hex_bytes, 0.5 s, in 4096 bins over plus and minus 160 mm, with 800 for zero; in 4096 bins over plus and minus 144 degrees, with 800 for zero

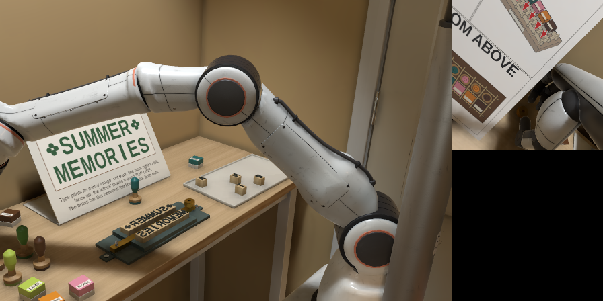R -513 552 838, -1 100 0, -89 -1 47, 18, tips 24 38 154, 25 95 156, 9 62 105, -14 57 94, -30 56 84. Base. Camera 571, 2 37 93, 100 -5 0

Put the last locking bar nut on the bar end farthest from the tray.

7F8806907800800800DD5800800800800800800800800800800800800800800800800800800
